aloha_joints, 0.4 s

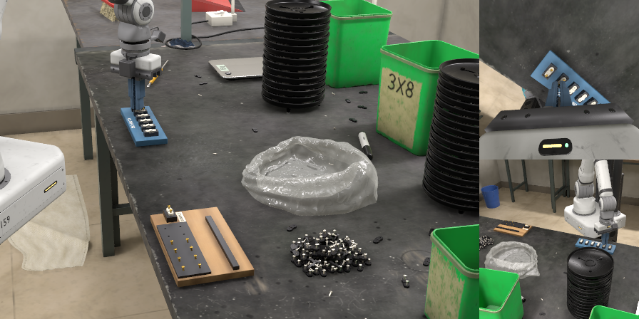R joints -69 21 118 0 41 167, 223 418 805, 0 0 -100, 99 -15 0, 4. Torso joints 355. Camera 919 -1003 1385, -27 87 -42, 95 31 3
[-1.199, 0.368, 2.065, 0.001, 0.709, 2.919, 0.03, 0.355]

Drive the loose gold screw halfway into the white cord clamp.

[-1.199, 0.367, 2.064, 0.001, 0.712, 2.919, 0.17, 0.356]
